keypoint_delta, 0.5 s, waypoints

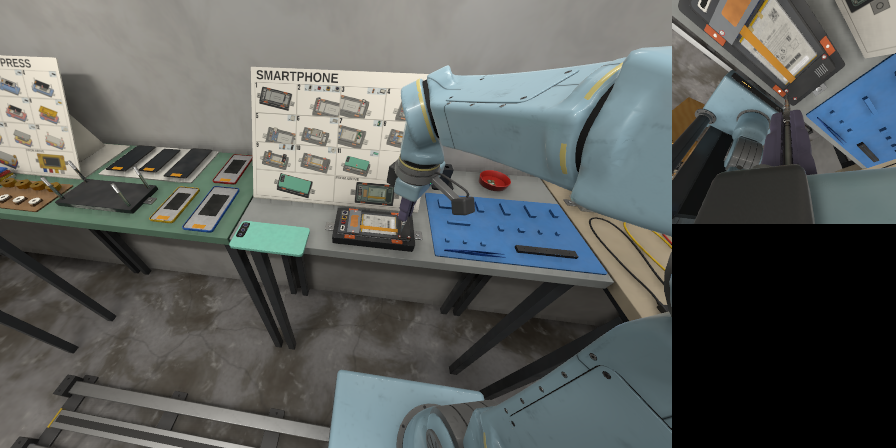R 131 328 347, 0 100 1, 65 -1 76, 7. Base. Head 8 46. Camera 426, 0 72 70, 100 0 0

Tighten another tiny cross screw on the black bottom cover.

R499505505497500521503500475 B500500500
